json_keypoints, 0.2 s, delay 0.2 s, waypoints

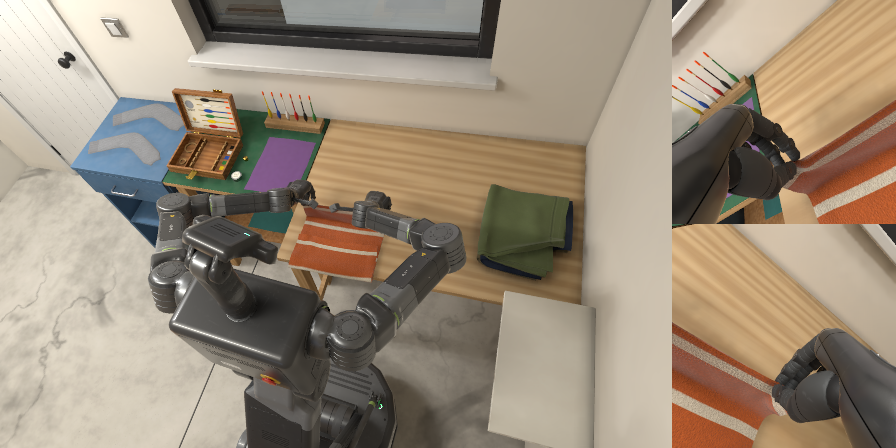R 554 -73 102, 11 1 -99, 99 6 11, 0, tips 16 45 122, 16 59 125, 3 55 125, -13 50 122, -27 52 110. L 543 164 101, 11 0 -99, -99 -5 -11, 0, tips 16 -43 123, 26 -56 126, 4 -55 124, -12 -50 122, -28 -52 109. Base. Camera -249 -433 1401, 47 30 -83, 34 -93 -15
{"right": {"points": [540.0, -74.4, 220.8, 543.9, -74.1, 100.4, 563.7, -72.8, 102.7], "thumb": [16.1, 44.7, 122.2], "index": [16.5, 58.7, 125.4], "middle": [3.1, 55.1, 125.1], "ring": [-12.8, 50.0, 121.7], "little": [-27.3, 51.9, 109.6]}, "left": {"points": [528.9, 164.2, 220.0, 532.6, 163.4, 99.6, 552.4, 164.4, 101.9], "thumb": [15.9, -43.2, 122.5], "index": [26.1, -55.6, 125.6], "middle": [4.1, -54.9, 124.3], "ring": [-12.3, -49.8, 121.9], "little": [-28.0, -52.0, 109.3]}, "base": [0.0, 0.0, 0.000]}

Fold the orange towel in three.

{"right": {"points": [516.8, -76.6, 242.9, 518.6, -76.4, 122.5, 538.5, -75.2, 124.5], "thumb": [19.1, 70.9, 107.9], "index": [19.6, 38.6, 117.2], "middle": [4.9, 47.1, 120.5], "ring": [-12.8, 49.9, 121.7], "little": [-27.1, 52.8, 109.6]}, "left": {"points": [503.7, 162.5, 241.6, 505.8, 162.1, 121.2, 525.7, 163.1, 123.2], "thumb": [19.3, -71.5, 107.1], "index": [19.4, -36.5, 116.7], "middle": [4.6, -46.5, 120.4], "ring": [-12.3, -49.7, 121.9]}, "base": [-0.1, 0.0, 0.000]}
